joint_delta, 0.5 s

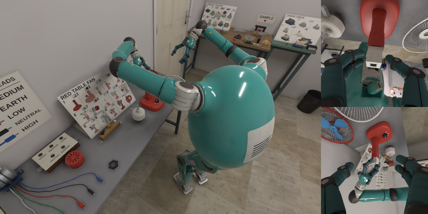R joints 83 51 -30 107 -80 82 70, 470 -18 310, 2 68 -73, -100 0 -4, 90, tips 0 -54 145, 12 53 147, -12 53 147. L joints 105 62 -80 74 -52 104 -20, 478 209 216, -51 -23 -83, 51 -86 -7, 46, tips 0 32 145, 12 -31 147, -12 -31 147. Torso joints 433. Base. Camera -294 557 796, 60 -36 -71, -49 -87 2

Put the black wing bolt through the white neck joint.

R501500500500500500501501t500500500i500500500m500500500 L551569506579549528549501t500501500i500499500m500499500 B500500500
